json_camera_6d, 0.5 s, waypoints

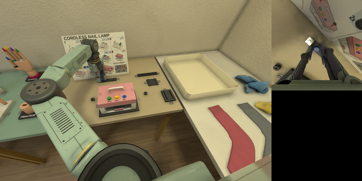R -255 -88 771, 0 66 75, 57 -62 55, 26. Base. Camera 547, 0 -66 -75
{"arm": {"position": [-0.255, -0.088, 0.771], "rotation": [-0.823, -0.425, 0.376, 0.567, -0.616, 0.547], "gripper": 0.026}, "base": [0.000, 0.000, 0.000]}

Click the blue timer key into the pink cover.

{"arm": {"position": [-0.255, -0.088, 0.770], "rotation": [-0.821, -0.426, 0.380, 0.571, -0.615, 0.544], "gripper": 0.000}, "base": [0.001, 0.000, 0.000]}
